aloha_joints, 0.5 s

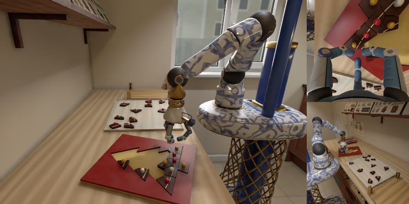R joints -82 49 -58 109 53 54 2, 399 281 61, -1 1 -100, 100 -7 -1, 20, tips 0 -18 133, 15 9 132, -15 9 133. Torso joints 581. Base. Camera 525 909 435, -6 -95 -32, -100 6 2
[-1.433, 0.852, -1.007, 1.908, 0.923, 0.936, 0.029, 0.14, 0.000, -0.018, 0.133, 0.015, 0.009, 0.132, -0.015, 0.009, 0.133, 0.581, 0.000, 0.000, 0.000]

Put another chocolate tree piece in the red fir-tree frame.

[-1.241, 0.633, -1.005, 2.233, 0.851, 0.737, -0.605, 0.14, 0.000, -0.018, 0.133, 0.015, 0.009, 0.132, -0.015, 0.009, 0.132, 0.582, 0.000, 0.000, 0.000]
